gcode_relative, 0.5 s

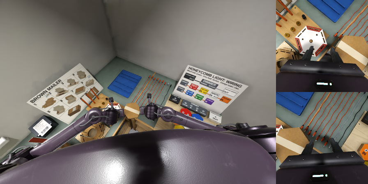R 367 -107 142, 45 -1 -89, -2 -100 1, 58. L 369 105 144, 44 1 -90, -2 -100 -1, 59. Base. Head -8 58. Camera 121 -10 788, 52 -7 -85, -14 -99 0

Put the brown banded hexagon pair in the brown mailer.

T1 G91 G1 X-2.6 Y-1.0 Z-0.3 A0.0 B0.0 C0.0 S59.5
T2 G91 G1 X-1.8 Y0.2 Z0.0 A-0.3 B0.0 C0.3 S70.2
